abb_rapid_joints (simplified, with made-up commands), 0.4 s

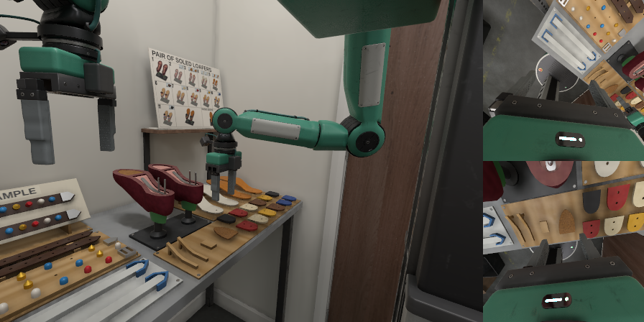R joints -4 21 -29 111 16 -97 32, 371 -181 136, 0 0 -100, 3 -100 0, 64. L joints 47 52 -81 135 -126 89 -69, 340 193 301, 0 0 -100, 50 -86 0, 110. Torso joints 923. Base. Camera -36 343 353, 55 -82 -18, -83 -56 5
T_ROB_R: MoveAbsJ [-4.3,20.7,-29.2,111.1,15.8,-96.5,32.2], v10, fine, tool0;
T_ROB_R: g_MoveTo 64.1;
T_ROB_L: MoveAbsJ [47.0,52.5,-81.4,134.7,-126.4,89.4,-69.4], v10, fine, tool0;
T_ROB_L: g_MoveTo 110.0;
Set_torso [923.2];
Set_base [0.0,0.0,0.0];

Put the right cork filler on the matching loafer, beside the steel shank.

T_ROB_R: MoveAbsJ [-7.5,21.0,-30.1,103.0,13.9,-85.6,31.0], v200, fine, tool0;
Set_base [0.1,0.1,0.0];
